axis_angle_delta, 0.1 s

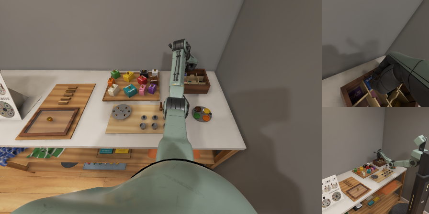R 882 129 86, 11 14 -98, 77 -63 0, 2, tips 19 40 148, 22 70 150, 8 52 78, -13 45 75. Base. Head 20 52. Camera 101 26 624, 58 22 -78, 35 -94 0

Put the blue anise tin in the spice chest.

position: -0.1 0.4 2.8; rotation: -0.33 0.91 0.26 0.1; gripper: 1.0; thumb: 0.1 -0.6 0.0; index: -0.1 0.8 0.0; middle: 0.0 0.0 0.3; ring: 0.0 0.1 0.2
base: 0.0 0.0 0.0
head: -0.1 0.0
